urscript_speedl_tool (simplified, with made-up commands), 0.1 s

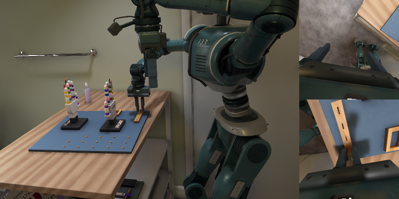R -84 509 1374, 0 100 0, -98 0 17, 16. L -9 179 721, 0 100 0, -9 0 100, 110. Base. Camera 552, -2 32 95, 100 7 0

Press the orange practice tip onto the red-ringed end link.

right: speedl(in_tool([0.000, 0.000, 0.000, 0.00, 0.00, 0.00]), a=5)
right: rq_move(218)
left: speedl(in_tool([0.000, 0.000, 0.000, 0.00, 0.00, 0.00]), a=5)
left: rq_move(0)
set_base([0.000, 0.000, 0.00])
